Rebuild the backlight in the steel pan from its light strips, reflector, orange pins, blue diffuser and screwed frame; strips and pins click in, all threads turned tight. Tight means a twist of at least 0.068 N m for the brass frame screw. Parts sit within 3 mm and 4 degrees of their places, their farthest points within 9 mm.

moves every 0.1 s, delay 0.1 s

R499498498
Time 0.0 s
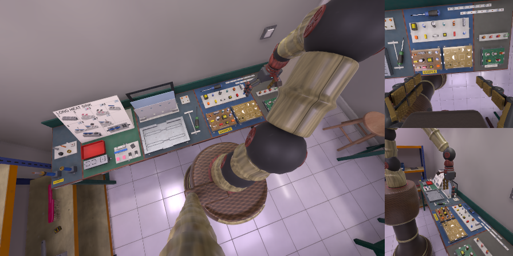C569 R601679378500600499597500526132e567539308

B499497503
B498490511
B497481521
B495472531
B494464539
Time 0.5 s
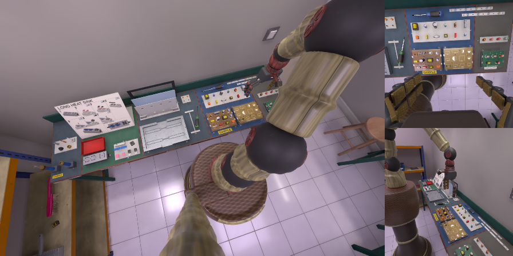C569 R602679378500600500597500526132e569539308

B493458546
R502499500 B493454550
R500499500 B493452553
B493452553
B493454551
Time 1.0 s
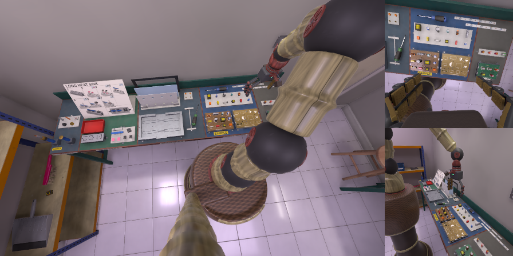C569 R601679378500600499597500526132e567539308

B493458546
B494464540
B495472531
B496480521
B498490511
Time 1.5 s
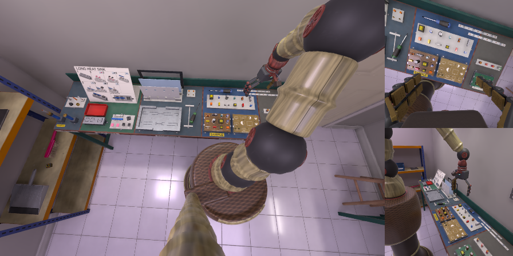C569 R600679378500600499597500526132e565539308

hold
hold
hold
hold
hold
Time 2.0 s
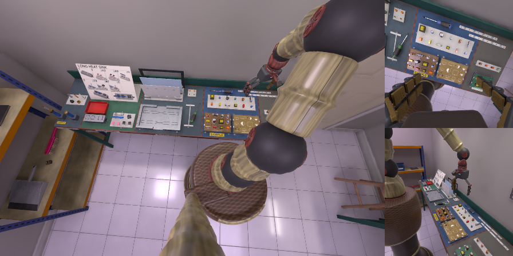C569 R601679378500600499597500526132e568539308

hold
hold
hold
hold
R500500499500500500460
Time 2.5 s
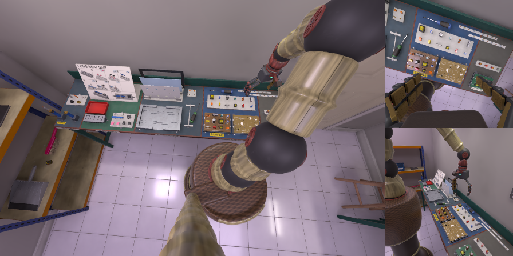C569 R601679378500600499597500526132e567539308

R508507501500500500460
R517516503500500500460
R527526505
R533533507501500500463
R537536508
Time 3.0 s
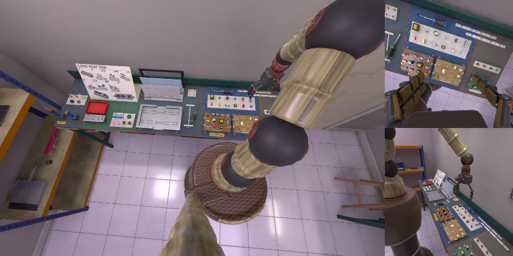C569 R612690380499600499597501526111e576547316

R537537508
R536537507
R536536508
R535535513501502498500
R533534520501503498500
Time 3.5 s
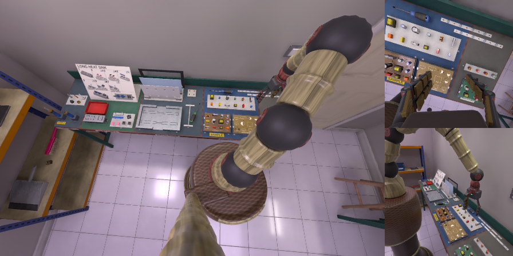C569 R631711386499600499597501525090e591564328

R530530529501505499500
R527527536502508499500
R525524540503509499500
R524524540503509499500
R524523540503509499500
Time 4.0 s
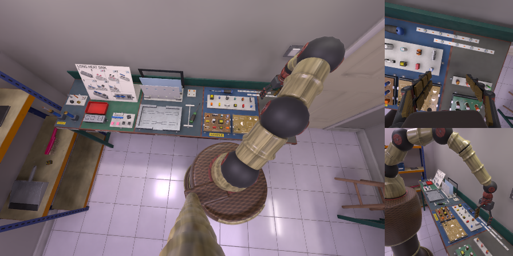C569 R647727404499600501599501512090e601586340

R523524541503509499500
R523523542503510499500
R523524540503509499500
R520524535503508499500
R515525528502507499500
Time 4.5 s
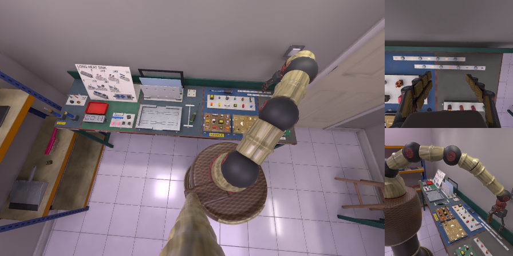C569 R660742425499600504600501495090e607615350

R509523518502504499500
R503519508
R500509502
hold
hold
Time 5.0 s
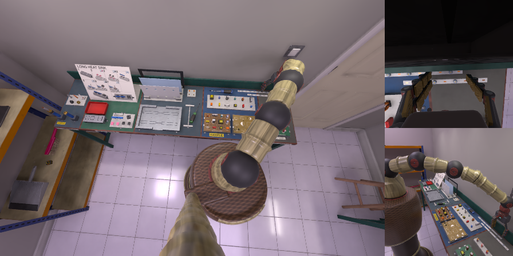C569 R662751430500600505600500491090e608629352

hold
hold
hold
R499497497
R498495497
